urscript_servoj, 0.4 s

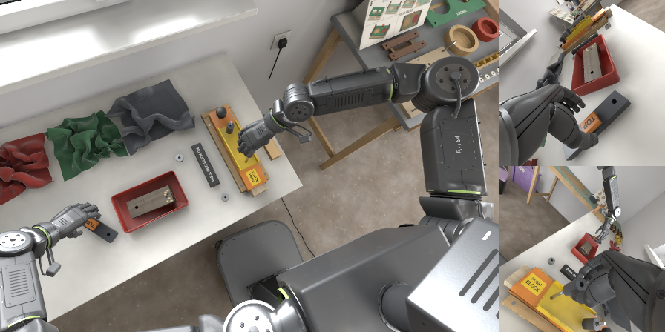R joints 103 25 -116 103 122 -35 -39, 433 35 173, 0 0 -100, -14 99 0, 18, tips 12 24 105, 18 54 105, 3 55 105, -11 49 103, -24 51 92. L joints 61 81 -93 64 144 -59 -100, 410 533 43, 0 0 -100, -53 85 0, 48, tips 13 -9 104, 18 -69 105, 3 -70 105, -10 -70 102, -23 -72 92. Torso joints 793. Base. Camera 244 231 866, 20 -23 -95, -36 -92 15
servoj([1.8050, 0.4277, -2.0275, 1.8022, 2.1300, -0.6167, -0.6855]) # right
rq_move(200) # right
set_thumb([0.012, 0.024, 0.105]) # right
set_index([0.018, 0.054, 0.105]) # right
set_middle([0.003, 0.055, 0.105]) # right
set_ring([-0.011, 0.049, 0.103]) # right
set_little([-0.024, 0.051, 0.092]) # right
servoj([1.0588, 1.4138, -1.6161, 1.1248, 2.5075, -1.0260, -1.7512]) # left
rq_move(102) # left
set_thumb([0.013, -0.009, 0.104]) # left
set_index([0.018, -0.069, 0.105]) # left
set_middle([0.003, -0.070, 0.105]) # left
set_ring([-0.010, -0.070, 0.102]) # left
set_little([-0.023, -0.072, 0.092]) # left
set_torso([0.793])
set_base([0.000, 0.000, 0.0000])

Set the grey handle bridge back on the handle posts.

servoj([1.7971, 0.4182, -2.0450, 1.8055, 2.1072, -0.5975, -0.6727]) # right
rq_move(249) # right
set_thumb([0.013, 0.033, 0.103]) # right
set_index([0.017, 0.050, 0.104]) # right
set_middle([0.004, 0.051, 0.104]) # right
set_base([0.000, 0.000, 0.0001])
